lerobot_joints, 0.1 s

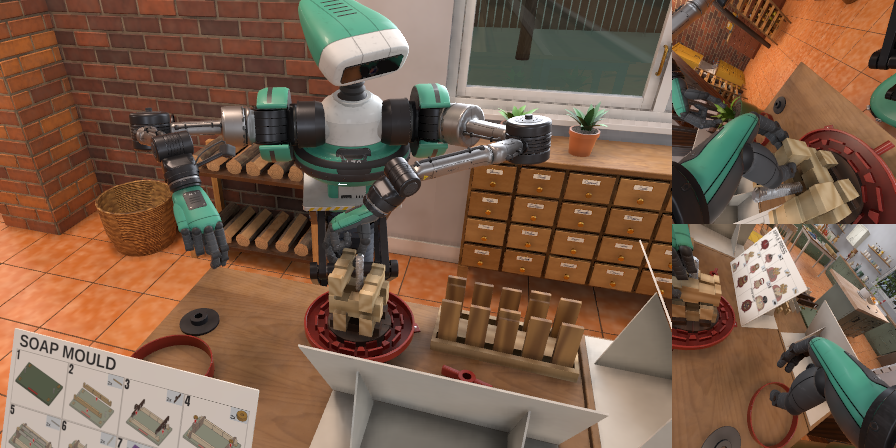R joints 114 79 -92 109 97 -64 1, 507 -298 1051, 1 1 -100, 87 50 1, 36, tips 15 21 124, 24 72 126, 6 72 125, -10 40 66, -21 39 60. L joints 108 36 -97 106 115 -51 -53, 442 -34 985, 25 -8 -97, 34 94 1, 23, tips 15 -27 124, 24 -65 125, 6 -65 126, -10 -42 56, -22 -41 51. Torso joints 233. Base. Camera 1321 -72 1598, -86 2 -51, 3 100 -2
{"right_j1.pos": 114.0, "right_j2.pos": 78.9, "right_j3.pos": -92.0, "right_j4.pos": 108.9, "right_j5.pos": 96.9, "right_j6.pos": -64.4, "right_j7.pos": 0.9, "right_grip.pos": 37, "right_thumb_x.pos": 15.1, "right_thumb_y.pos": 21.4, "right_thumb_z.pos": 124.5, "right_index_x.pos": 23.7, "right_index_y.pos": 72.3, "right_index_z.pos": 125.9, "right_middle_x.pos": 6.0, "right_middle_y.pos": 72.3, "right_middle_z.pos": 125.1, "right_ring_x.pos": -9.9, "right_ring_y.pos": 39.9, "right_ring_z.pos": 65.9, "right_little_x.pos": -21.5, "right_little_y.pos": 38.9, "right_little_z.pos": 59.6, "left_j1.pos": 107.8, "left_j2.pos": 36.4, "left_j3.pos": -96.7, "left_j4.pos": 106.1, "left_j5.pos": 115.0, "left_j6.pos": -51.3, "left_j7.pos": -52.8, "left_grip.pos": 24, "left_thumb_x.pos": 14.9, "left_thumb_y.pos": -27.3, "left_thumb_z.pos": 124.1, "left_index_x.pos": 23.9, "left_index_y.pos": -64.9, "left_index_z.pos": 125.4, "left_middle_x.pos": 6.5, "left_middle_y.pos": -64.9, "left_middle_z.pos": 125.6, "left_ring_x.pos": -10.4, "left_ring_y.pos": -42.0, "left_ring_z.pos": 56.2, "left_little_x.pos": -21.7, "left_little_y.pos": -40.9, "left_little_z.pos": 51.3, "t1.pos": 233.4, "forward.pos": 0.0, "left.pos": 0.0, "turn_left.pos": 0.0}

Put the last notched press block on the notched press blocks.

{"right_j1.pos": 114.0, "right_j2.pos": 78.9, "right_j3.pos": -92.0, "right_j4.pos": 108.9, "right_j5.pos": 96.9, "right_j6.pos": -64.4, "right_j7.pos": 1.0, "right_grip.pos": 37, "right_thumb_x.pos": 15.4, "right_thumb_y.pos": 20.6, "right_thumb_z.pos": 124.5, "right_index_x.pos": 23.7, "right_index_y.pos": 72.3, "right_index_z.pos": 125.8, "right_middle_x.pos": 5.9, "right_middle_y.pos": 71.6, "right_middle_z.pos": 125.0, "right_ring_x.pos": -9.9, "right_ring_y.pos": 40.6, "right_ring_z.pos": 65.3, "right_little_x.pos": -21.0, "right_little_y.pos": 39.2, "right_little_z.pos": 59.7, "left_j1.pos": 107.2, "left_j2.pos": 37.0, "left_j3.pos": -96.5, "left_j4.pos": 105.5, "left_j5.pos": 115.1, "left_j6.pos": -51.9, "left_j7.pos": -54.0, "left_grip.pos": 8, "left_thumb_x.pos": 16.5, "left_thumb_y.pos": -49.2, "left_thumb_z.pos": 117.1, "left_index_x.pos": 21.8, "left_index_y.pos": -53.6, "left_index_z.pos": 121.6, "left_middle_x.pos": 6.1, "left_middle_y.pos": -53.2, "left_middle_z.pos": 120.5, "left_ring_x.pos": -10.6, "left_ring_y.pos": -42.2, "left_ring_z.pos": 55.7, "left_little_x.pos": -21.2, "left_little_y.pos": -40.9, "left_little_z.pos": 51.4, "t1.pos": 233.4, "forward.pos": 0.0, "left.pos": 0.1, "turn_left.pos": 0.0}
